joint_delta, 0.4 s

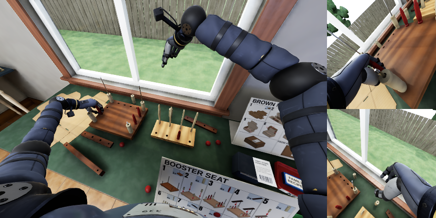R joints 98 14 -77 75 71 -67 65, 645 72 432, -1 38 -92, 99 11 4, 25, tips 15 19 124, 15 74 125, 6 43 74, -10 40 66, -22 39 60. L joints 33 49 -10 45 94 -70 -78, 571 515 81, 15 -13 -98, -74 64 -20, 3, tips 15 -39 124, 24 -63 125, 6 -50 123, -10 -40 64, -21 -39 58. Torso joints 728. Base. Head 7 48. Camera 127 10 677, 66 8 -75, 12 -99 0

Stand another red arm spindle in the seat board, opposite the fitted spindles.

R500498500496500501498501t500500500i500500500m500501499r500500500l500501500 L511493497480498499487497t502486495i499507498m500502499r500500495l500499496 B500500500 E500500
